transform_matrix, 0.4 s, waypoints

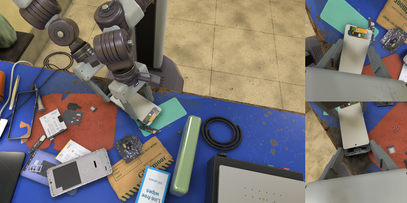R 448 11 18, 29 64 -71, 91 -42 0, 75. L 496 111 27, 16 32 -93, 90 -45 0, 70. Camera 780 184 604, -47 -7 -88, -19 98 3
right matrix: 0.297 0.908 0.295 0.448 0.643 -0.419 0.641 0.011 0.705 -0.001 -0.709 0.018; gripper: 0.075
left matrix: 0.414 0.896 0.164 0.496 0.836 -0.445 0.322 0.111 0.361 0.004 -0.932 0.027; gripper: 0.070

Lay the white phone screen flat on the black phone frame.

right matrix: 0.297 0.908 0.295 0.448 0.643 -0.419 0.641 0.011 0.706 -0.001 -0.708 0.018; gripper: 0.070
left matrix: 0.414 0.896 0.163 0.491 0.836 -0.445 0.322 0.102 0.361 0.003 -0.933 0.025; gripper: 0.064
